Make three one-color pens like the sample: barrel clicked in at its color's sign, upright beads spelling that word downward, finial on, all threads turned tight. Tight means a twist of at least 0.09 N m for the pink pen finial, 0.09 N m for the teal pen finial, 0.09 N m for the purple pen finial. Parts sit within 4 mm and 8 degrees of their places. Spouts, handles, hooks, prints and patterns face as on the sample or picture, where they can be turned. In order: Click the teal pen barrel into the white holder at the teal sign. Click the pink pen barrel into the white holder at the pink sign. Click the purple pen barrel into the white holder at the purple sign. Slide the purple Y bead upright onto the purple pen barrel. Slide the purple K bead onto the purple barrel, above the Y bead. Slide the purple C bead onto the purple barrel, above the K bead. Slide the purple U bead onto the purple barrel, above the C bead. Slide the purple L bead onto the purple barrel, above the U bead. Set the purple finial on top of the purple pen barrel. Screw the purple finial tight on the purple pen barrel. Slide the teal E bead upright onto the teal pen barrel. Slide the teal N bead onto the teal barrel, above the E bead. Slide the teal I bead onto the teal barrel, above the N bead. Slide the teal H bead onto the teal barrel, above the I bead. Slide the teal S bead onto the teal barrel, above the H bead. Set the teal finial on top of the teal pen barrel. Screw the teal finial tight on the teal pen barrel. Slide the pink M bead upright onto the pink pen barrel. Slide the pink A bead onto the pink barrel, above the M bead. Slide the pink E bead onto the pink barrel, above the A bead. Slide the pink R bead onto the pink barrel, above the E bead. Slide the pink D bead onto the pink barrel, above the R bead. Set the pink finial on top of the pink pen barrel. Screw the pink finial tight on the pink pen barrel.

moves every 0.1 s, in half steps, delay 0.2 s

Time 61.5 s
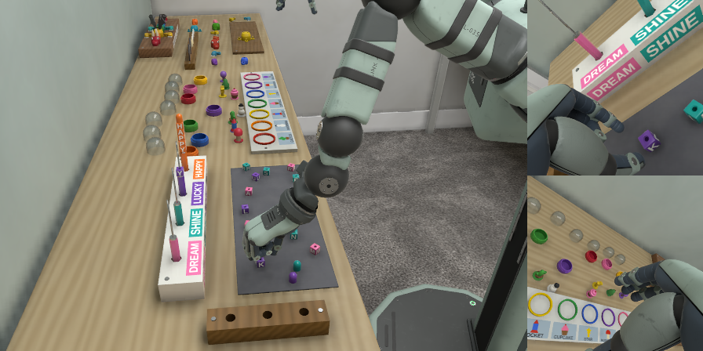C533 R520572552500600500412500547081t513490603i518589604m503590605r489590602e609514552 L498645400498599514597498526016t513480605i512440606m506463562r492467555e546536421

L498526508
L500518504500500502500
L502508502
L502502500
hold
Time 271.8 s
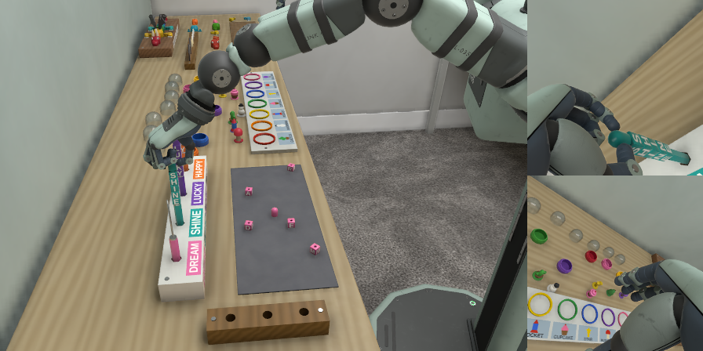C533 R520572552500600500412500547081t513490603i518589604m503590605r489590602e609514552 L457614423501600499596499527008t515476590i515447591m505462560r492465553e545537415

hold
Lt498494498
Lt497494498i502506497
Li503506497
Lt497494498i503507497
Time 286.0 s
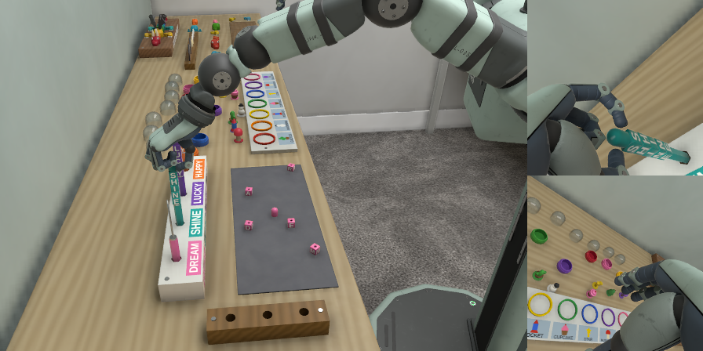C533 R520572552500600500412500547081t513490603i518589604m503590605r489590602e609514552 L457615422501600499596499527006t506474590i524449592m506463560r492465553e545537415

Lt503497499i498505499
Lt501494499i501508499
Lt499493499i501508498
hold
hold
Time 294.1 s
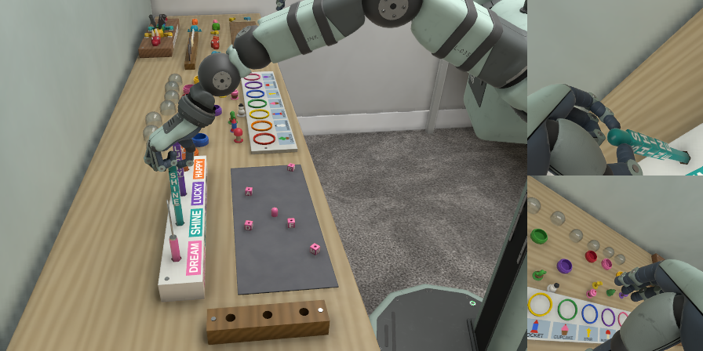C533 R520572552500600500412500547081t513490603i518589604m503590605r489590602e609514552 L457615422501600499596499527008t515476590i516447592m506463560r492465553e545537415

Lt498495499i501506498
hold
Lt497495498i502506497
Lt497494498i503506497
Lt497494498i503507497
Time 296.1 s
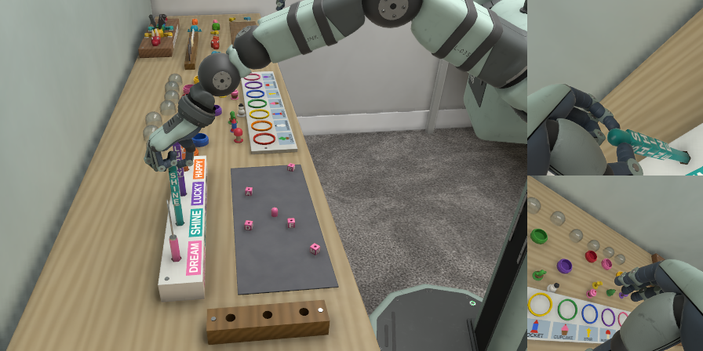C533 R520572552500600500412500547081t513490603i518589604m503590605r489590602e609514552 L457615422501600499596499527007t516475590i515448591m506463560r492465553e545537415

Lt498495499
Lt498495498i502506498
Lt497494498
Lt497494498i503507497
Lt497493498
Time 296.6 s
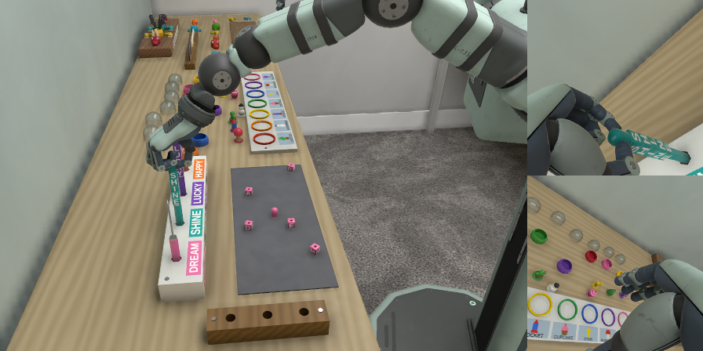C533 R520572552500600500412500547081t513490603i518589604m503590605r489590602e609514552 L457615422501600499596499527004t514473590i516451592m506463560r492465553e545537415

Li502507497
Lt499493498i501507497
Lt497498499i502502499
Lt496501500i502500500
Lt496502500i502497500
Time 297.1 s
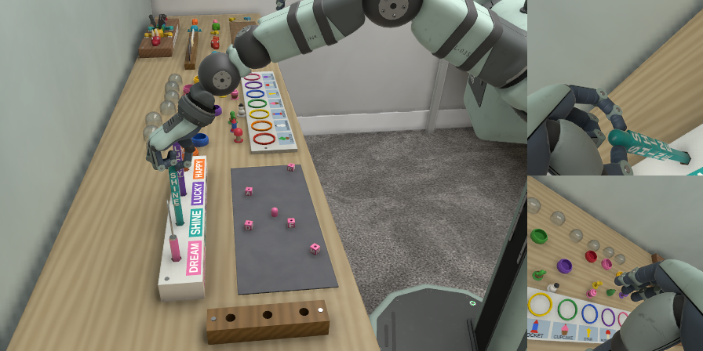C533 R520572552500600500412500547081t513490603i518589604m503590605r489590602e609514552 L457615422501600499596499527002t509472590i522452592m506463560r492465553e545537415

Lt498503500i502497500
Lt503503500i498496500
Lt508503500i494496500
Lt511503500i491496500
Lt508501500i493499500
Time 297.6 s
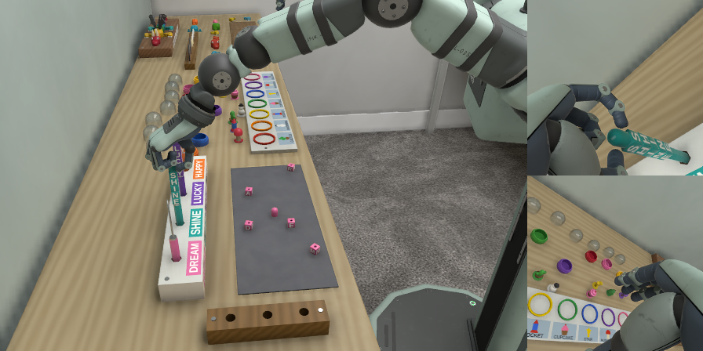C533 R520572552500600500412500547081t513490603i518589604m503590605r489590602e609514552 L457615422501600499596499527005t505474590i524450592m506463560r492465553e545537415

Lt504498499i496503499
Lt501495498i499507498
Lt500493498i501508498
Lt499494499i501507498
hold
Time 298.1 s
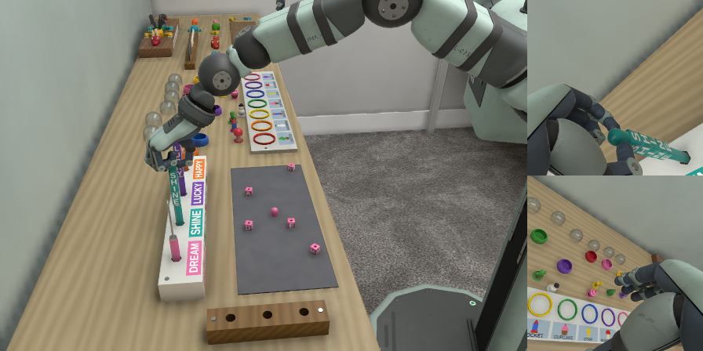C533 R520572552500600500412500547081t513490603i518589604m503590605r489590602e609514552 L457615422501600499596499527006t515474589i515449591m506463560r492465553e545537415

Lt498495499
Lt498494498i503506497
Lt497494498
Lt497493498i503507497
Li502507497
Lt498493498i501508497
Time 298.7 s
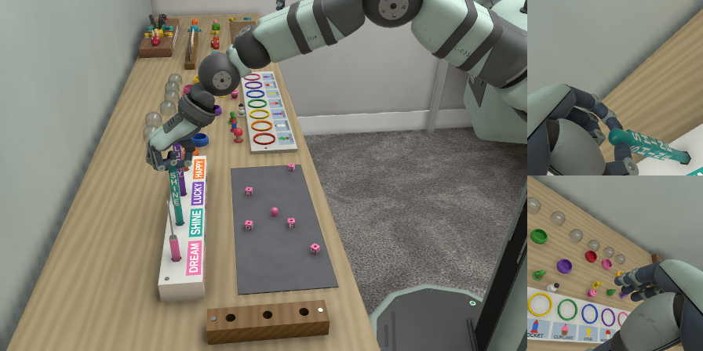C533 R520572552500600500412500547081t513490603i518589604m503590605r489590602e609514552 L457615422501600499596499527004t513473590i518451592m506463560r492465553e545537415

hold
Lt497500500i501501500
Lt496502500i502497500
hold
Lt501503500i500496500
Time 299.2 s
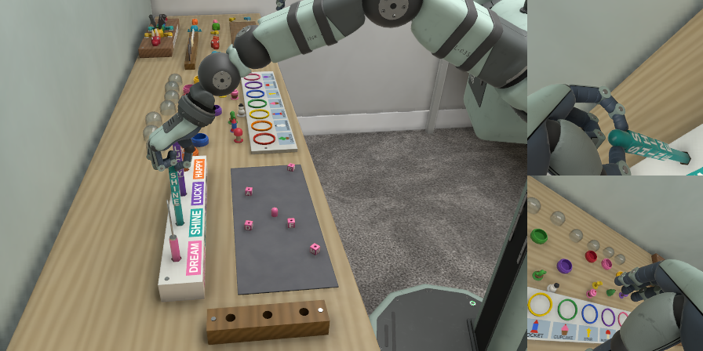C533 R520572552500600500412500547081t513490603i518589604m503590605r489590602e609514552 L457615422501600499596499527001t507471590i523453592m506463560r492465553e545537415

Lt506503500i495496500
Lt510503500i492496500
Lt509502500i492497500
Lt506500499i495501499
Lt503496499i499506499
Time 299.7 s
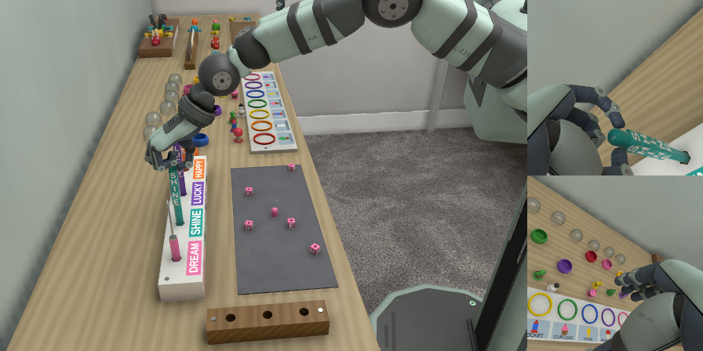C533 R520572552500600500412500547081t513490603i518589604m503590605r489590602e609514552 L457615422501600499596499527007t510475590i520447592m506463560r492465553e545537415

Lt501493498i501509498
Lt499494499i501508498
hold
Lt498495498
Lt498494498i502506497
Lt497494498i503506497
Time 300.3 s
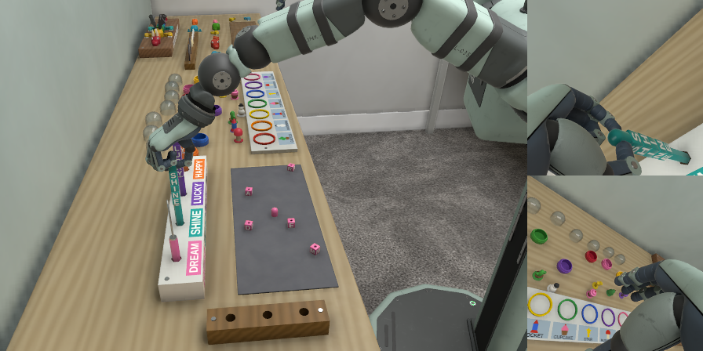C533 R520572552500600500412500547081t513490603i518589604m503590605r489590602e609514552 L457615422501600499596499527004t515474590i515451592m506463560r492465553e545537415

Lt497494498i503507497
Lt497493498i502507497
Lt498493498i501507497
Lt499493498i501507497
Lt498499500i503502500
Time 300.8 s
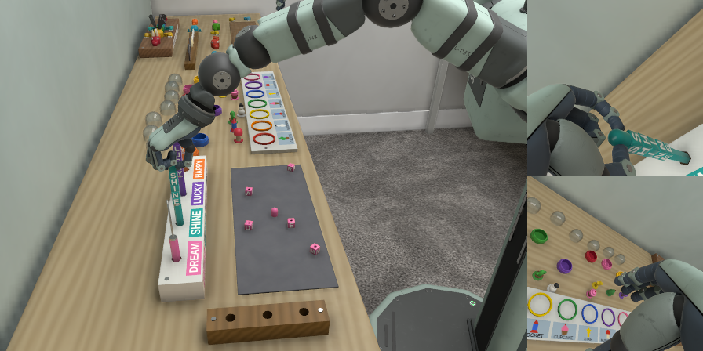C533 R520572552500600500412500547081t513490603i518589604m503590605r489590602e609514552 L457615422501600499596499527003t510473590i519451592m506463560r492465553e545537415

Lt497501500i503499500
Lt496503500i502497500
Lt499503500
Lt503503500i497496500
Lt509503500i493496500
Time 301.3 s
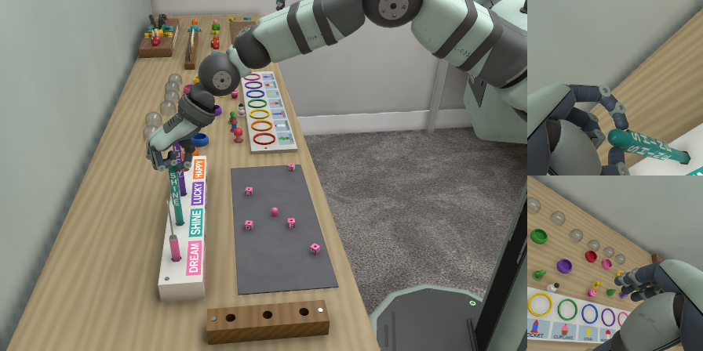C533 R520572552500600500412500547081t513490603i518589604m503590605r489590602e609514552 L457615422501600499596499527003t506472590i524452592m506463560r492465553e545537415

Lt510502500i491497500
Li494500499
Lt503498499i497504499
Lt501494498i500507498
Lt501493498i501508498
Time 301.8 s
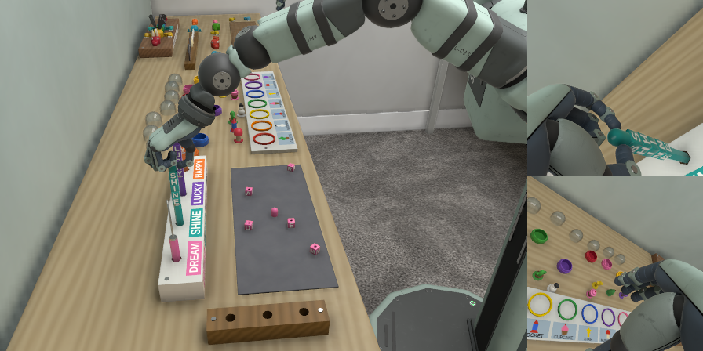C533 R520572552500600500412500547081t513490603i518589604m503590605r489590602e609514552 L457615422501600499596499527009t515476590i516447592m506463560r492465553e545537415

Lt499494499
hold
Lt498495498
Lt497494498i502506497
Lt497494498i503507497
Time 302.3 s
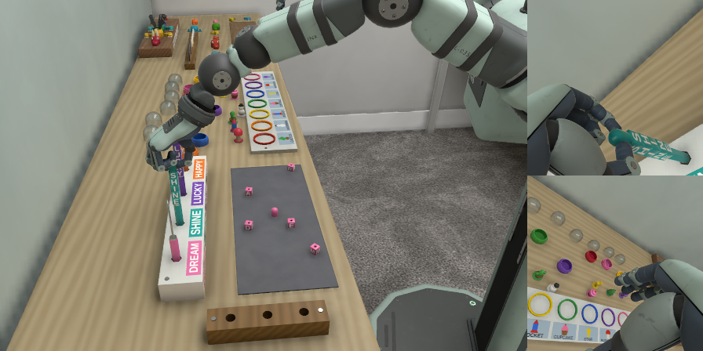C533 R520572552500600500412500547081t513490603i518589604m503590605r489590602e609514552 L457615422501600499596499527004t515473590i515451592m506463560r492465553e545537415

Lt497493498i503507497
Lt497493498i502507497
Li501507497
Lt500493498i500507497
Lt500496499i500504498
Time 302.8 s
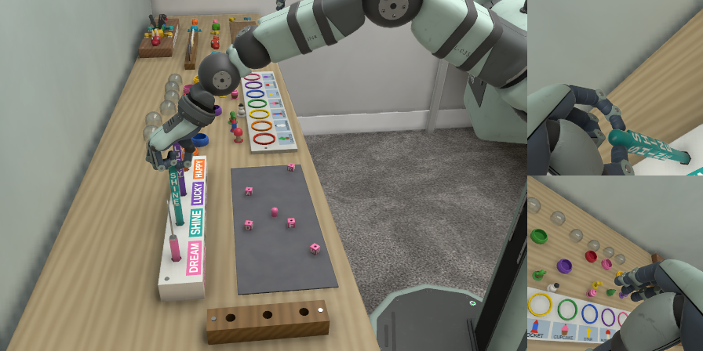C533 R520572552500600500412500547081t513490603i518589604m503590605r489590602e609514552 L457615422501600499596499527002t509472590i521452592m506463560r492465553e545537415

Lt498500499i501500499
Lt496503500i502497500
Lt498503500
Lt502503500i499496500
Lt506503500i494496500
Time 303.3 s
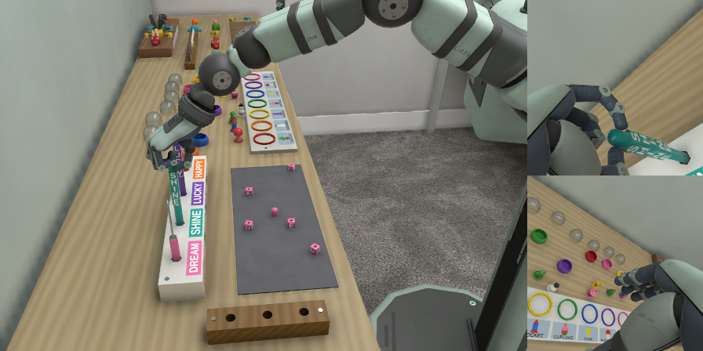C533 R520572552500600500412500547081t513490603i518589604m503590605r489590602e609514552 L457615422501600499596499527003t505472590i524452591m506463560r492465553e545537415

Lt509503500i492496500
Lt499500500i501500500
Lt501500500i500499500m500500501r500500501
Lt503501501i497497500m500501502r500501502
Li494497500
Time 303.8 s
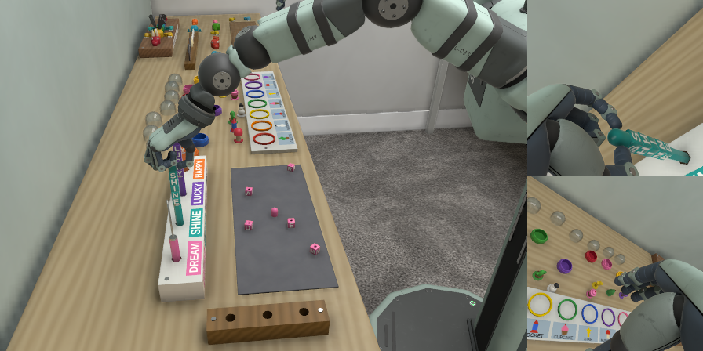C533 R520572552500600500412500547081t513490603i518589604m503590605r489590602e609514552 L457615422501600499596499527008t510475590i520447592m506463560r492465553e545537415

L502498498500498500500
L504498498500494500500t501501500
L504498500500488500500i499500500
L502498500500478500500
L502498500500470500500
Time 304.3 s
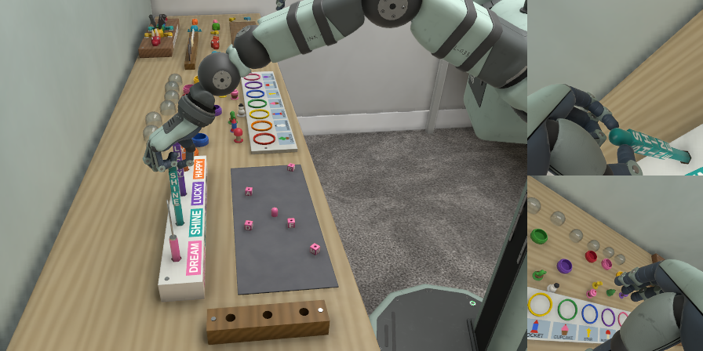C533 R520572552500600500412500547081t513490603i518589604m503590605r489590602e609514552 L457615422502600499595499530010t514477591i515445592m506464562r492466555e545537415

L504500500500466500500
L504500500500464500500
L502498498500464500500
L502498498500464500500
L504498498500462500500
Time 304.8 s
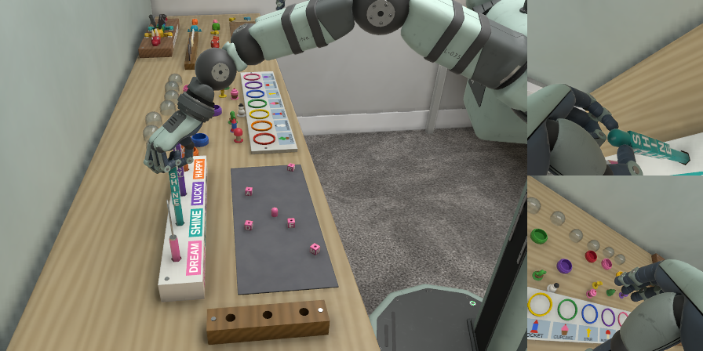C533 R520572552500600500412500547081t513490603i518589604m503590605r489590602e609514552 L457615422502600499583499556010t514477591i514445592m506464562r492466555e543541422

L504498498498464500500
L504500498498468500500
L504500500500474500500
L504498498500482500500
L506498498500488500500
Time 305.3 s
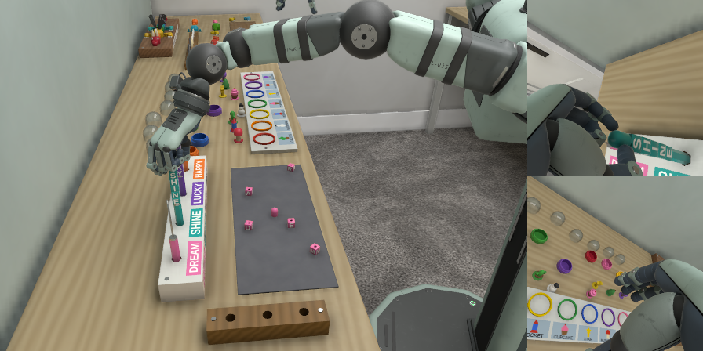C533 R520572552500600500412500547081t513490603i518589604m503590605r489590602e609514552 L457615422502600499561499579010t514477591i514445592m506464562r492466555e541554431

hold
hold
hold
Lt500497500i500503500
Lt500495500i500505500
Li501505500
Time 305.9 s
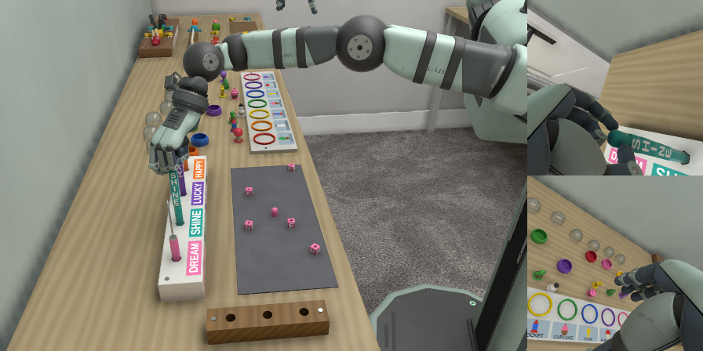C533 R520572552500600500412500547081t513490603i518589604m503590605r489590602e610514552 L457615422502600499555499583010t514477591i514445592m506464562r492466555e541560434

Li501505500
Lt500503500i501505500
Lt500499498i500504498
Lt501489493i502511492m500500498r500500498
Lt503479488i504517487m500500497
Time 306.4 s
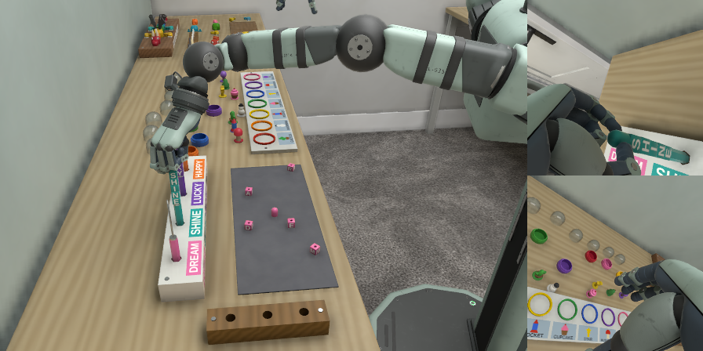C533 R520572552500600500412500547081t513490603i518589604m503590605r489590602e610514552 L457615422502600499555500583005t514475591i515450592m506464562r492466555e541560434

Lt503478487i504519485r500500497
Lt503477486i505521484m500500497
Lt503477486m500500497r500500498
Lr500500498
Lm500500497r500500498
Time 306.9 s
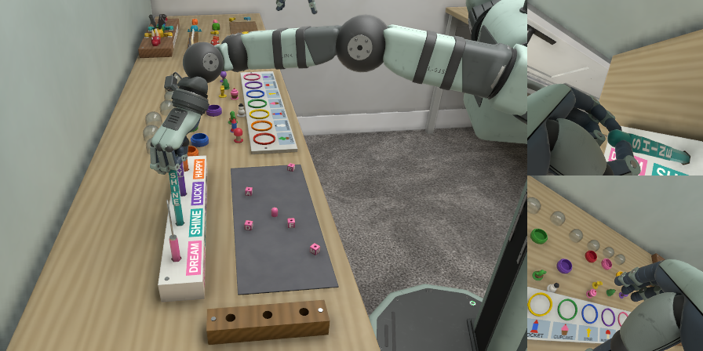C533 R520572552500600500412500547081t513490603i518589604m503590605r489590602e610514552 L457615422502600499555500583003t515473590i515451592m506463559r492466552e540560434

hold
Li505522483m500500497r500500498
L504500496
hold
Lm500499499r500499498
hold
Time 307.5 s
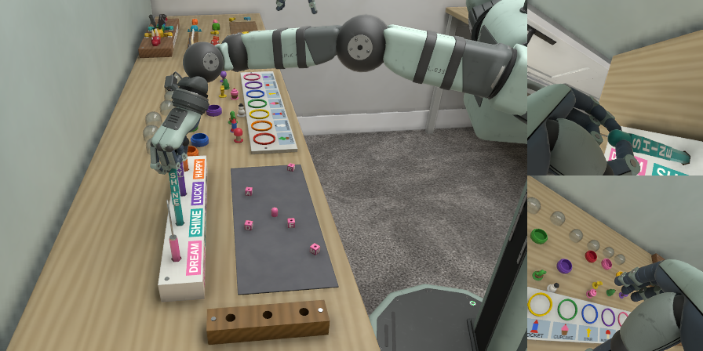C533 R520572552500600500412500547081t513490603i518589604m503590605r489590602e609514552 L457615422502600499555500583003t515473590i515451592m506463554r492466549e541560434

hold
L504500494500516500500
L504500494500532500500r500499499
L504500496502540500500
L502500498502542500500
L502500498502542500500
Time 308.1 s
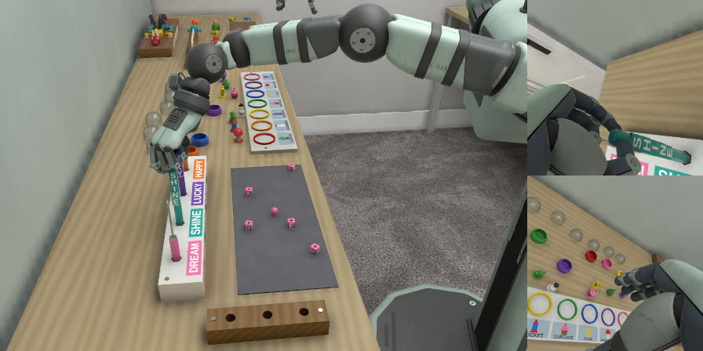C533 R520572552500600500412500547081t513490603i518589604m503590605r489590602e609514552 L457615422502600498564500576003t517473590i515451592m506462553r492465547e541554431

L504500498500542500500
L502500498500540500500
L502500500502540500500
L502500498502540500500
L502500498502540500500
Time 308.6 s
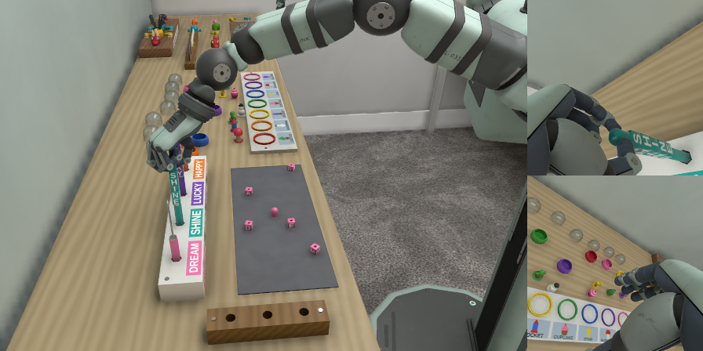C533 R520572552500600500412500547081t513490603i518589604m503590605r489590602e609514552 L457615422502600498588499547003t517473590i515451592m506462553r492464547e543540419

L502500500500542500500
L502500500500542500500
L504500498500540500500
L504500500502540500500
L502500500502540500500
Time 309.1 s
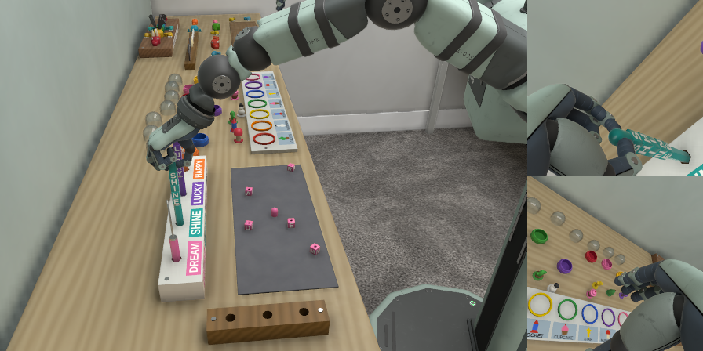C533 R520572552500600500412500547081t513490603i518589604m503590605r489590602e609514552 L457615422502600499599499512003t517472590i515451592m506462553r492464547e545536410

L504500500500540500500t499478486i506522482
L504500500500540500500
L504500500500540498500
L504500500502530498500
L504500500500520500500
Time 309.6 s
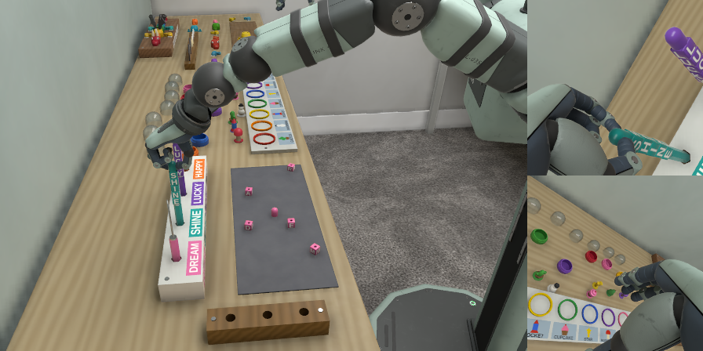C533 R520572552500600500412500547081t513490603i518589604m503590605r489590602e609514552 L457615423501600499597499476003t518472590i515451592m506462553r492464547e545537402

L504500500500514500500
L504500500500512500500
L504500500500514500500
L504500500500516500500
L504500500500524498500
